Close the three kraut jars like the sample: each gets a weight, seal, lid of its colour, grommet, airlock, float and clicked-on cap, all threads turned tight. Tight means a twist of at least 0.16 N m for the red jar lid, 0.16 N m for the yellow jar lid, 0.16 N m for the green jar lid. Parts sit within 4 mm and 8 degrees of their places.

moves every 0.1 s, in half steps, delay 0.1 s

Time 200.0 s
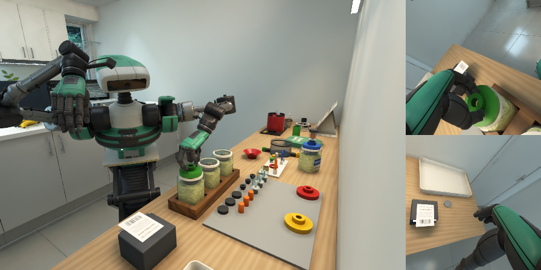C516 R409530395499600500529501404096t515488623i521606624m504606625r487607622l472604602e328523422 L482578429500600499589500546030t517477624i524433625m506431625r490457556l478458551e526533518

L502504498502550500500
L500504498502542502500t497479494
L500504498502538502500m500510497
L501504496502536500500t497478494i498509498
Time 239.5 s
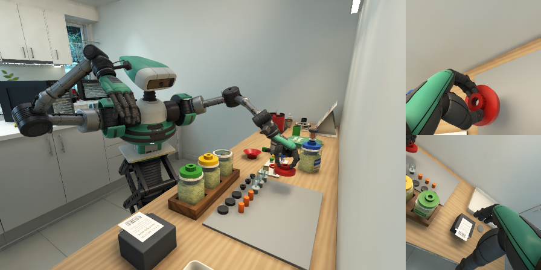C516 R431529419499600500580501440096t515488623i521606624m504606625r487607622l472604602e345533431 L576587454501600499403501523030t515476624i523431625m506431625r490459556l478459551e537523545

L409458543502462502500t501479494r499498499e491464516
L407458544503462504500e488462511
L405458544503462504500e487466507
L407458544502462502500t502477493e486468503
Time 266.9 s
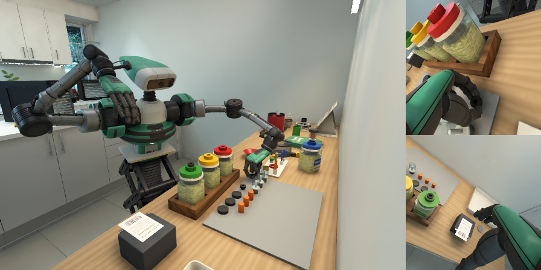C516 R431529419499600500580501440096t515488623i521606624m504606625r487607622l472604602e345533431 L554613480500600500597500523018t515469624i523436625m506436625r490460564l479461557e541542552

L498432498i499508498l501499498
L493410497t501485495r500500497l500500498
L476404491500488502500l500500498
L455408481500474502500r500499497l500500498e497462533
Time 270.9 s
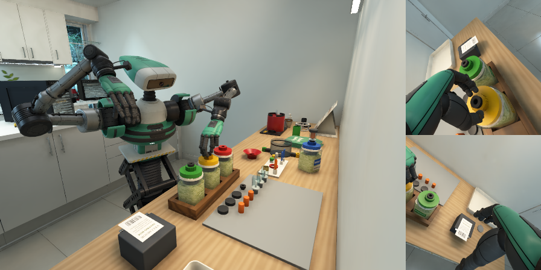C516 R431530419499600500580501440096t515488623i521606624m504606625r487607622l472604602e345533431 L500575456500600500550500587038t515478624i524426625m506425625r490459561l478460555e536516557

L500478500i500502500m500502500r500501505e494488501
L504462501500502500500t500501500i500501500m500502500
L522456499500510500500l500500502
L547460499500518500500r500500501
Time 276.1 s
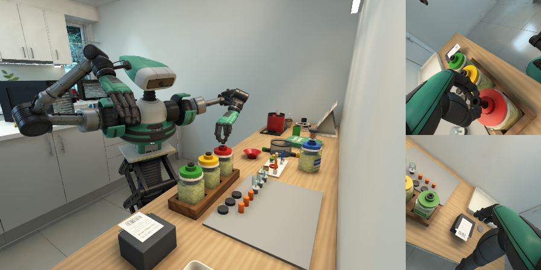C516 R431529420499600500580501440096t515488623i521606624m504606625r487607622l472604602e344533431 L517569483501600500572500570018t514469624i524437625m505436625r490457556l478459551e538530580

L500500500
hold
hold
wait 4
L503512504
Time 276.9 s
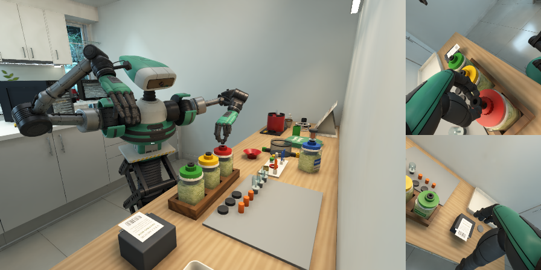C516 R431529419499600500580501440096t515488623i521606624m504606625r487607622l472604602e345533431 L518569482500600500572500569018t514469624i524437625m505436625r490457556l478459551e538530580

L503524505
L501526506
L498522502
L500514500
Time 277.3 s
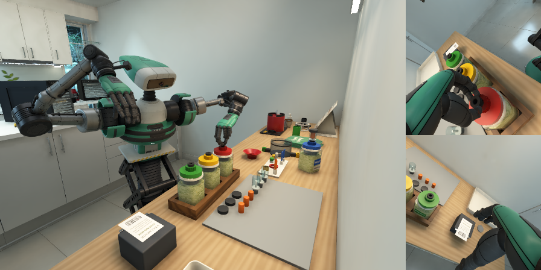C516 R431529419499600500580501440096t515488623i521606624m504606625r487607622l472604602e345533431 L518574483500600500572500569018t514469624i524437625m505436625r490457556l478459551e538532581

hold
hold
hold
Lt501490497i499505499m501505498l500499500
Lt500497499i500502499m500502499l500499500
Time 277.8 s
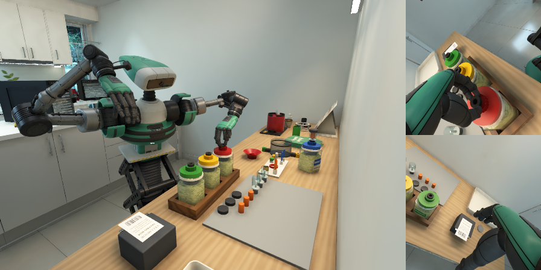C516 R431529419499600500580501440096t515488623i521606624m504606625r487607622l472604602e344533431 L518575483500600500572500569018t514469624i524437625m506436625r490457556l478459551e538532581

Lt500501500i500499500m500499500l500501500
Lt500501500m499499500l500501500
Lt500501500i500498500m500498500
Lt500502500i500497500m500497500
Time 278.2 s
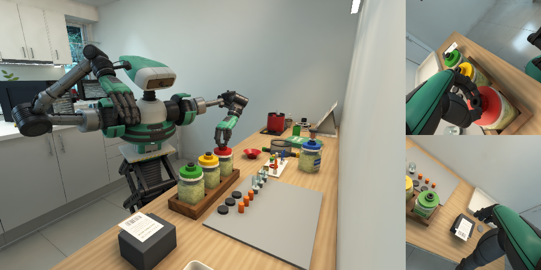C516 R431529419499600500580501440096t515488623i521606624m504606625r487607622l472604602e344533431 L518575483500600500572500569021t514472624i524436624m505435625r489457556l477459551e538532581

Lt500506500i500492501m500493500r500501501l501500501
L500502500t501506500i500490501m500492500r500501502l502502503
Li500489501m501492501r500502506l501501505
Li500495501m501497501r500501504l501501503
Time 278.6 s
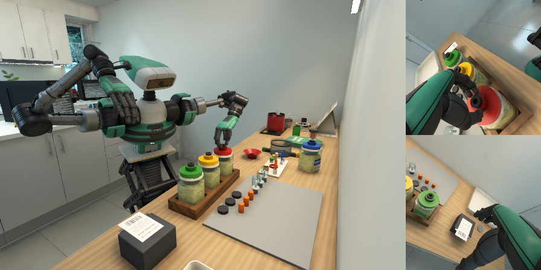C516 R431529419499600500580501440096t515488623i521606624m504606625r487607622l472604602e345533431 L518575483500600500572500569036t515477624i524427625m506427625r490458559l478461554e538532581

L500496500i499500500m501500500r500501507l500500502
L500480500t500501501i500502500m500502500l500499503
L502464500500498500500t500505501i500498500m500498500l500500503
L511456494500492500500t500507500i500495500m500495500
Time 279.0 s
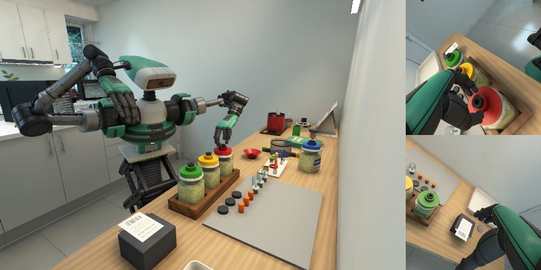C516 R431529419499600500580501440096t515488623i521606624m504606625r487607622l472604602e345533431 L518571483500600500571500570038t515479624i524426625m506426625r490459565l478460557e538531581

L522460487500482500500t500506500l501500501e497480495
L529482482500472500500l501500501
L534506479500466500500
L546526474500464500500
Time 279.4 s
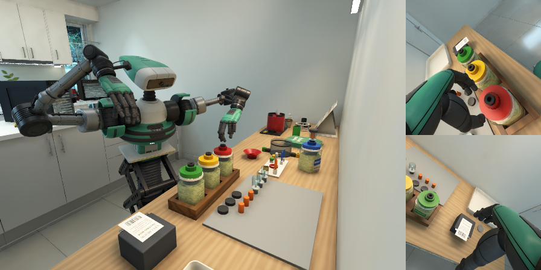C516 R431529419499600500580501440096t515488623i521606624m504606625r487607622l472604602e345533431 L523567480500600500560500580049t515485624i523422625m507422625r490459566l479461559e537529581

L555536468500462500500l500500501
L556540466500462500500
L556540466498462500500
L553538469498462498500
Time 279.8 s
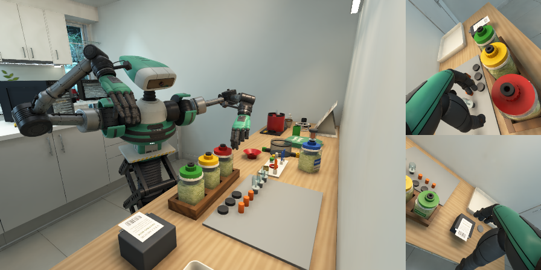C516 R431529419499600500580501440096t515488623i521606624m504606625r487607622l472604602e345533431 L536576472499600501532500595049t515486624i523421625m507421625r490459566l478461559e538530578

L549536471500462498500e502492481
L547534472500462498500
L547534472500462498500
L547536472500462498500
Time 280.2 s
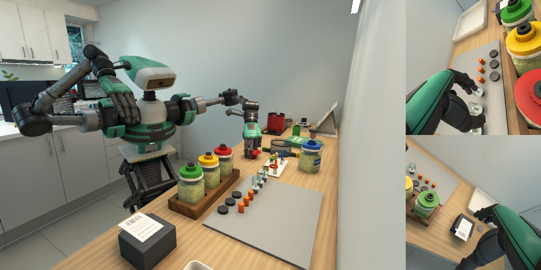C516 R431529419499600500580501440096t515488623i521606624m504606625r487607622l472604602e345533431 L546583466500600501505499600049t515486624i523421625m507421625r490459566l478461560e539529573

L547534472498464498500
L544532475498466498500e505506474
L538528478500470500500
L527520482500478500500
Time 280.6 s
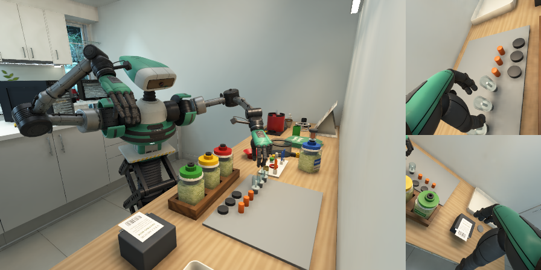C516 R431530419499600500580501440096t515488623i521606624m504606625r487607622l472604602e345533431 L555590461499600500480500598049t515486624i523421625m507421625r490459566l478461560e540529567

L516512489500486498500
L507506496500492498500
hold
hold
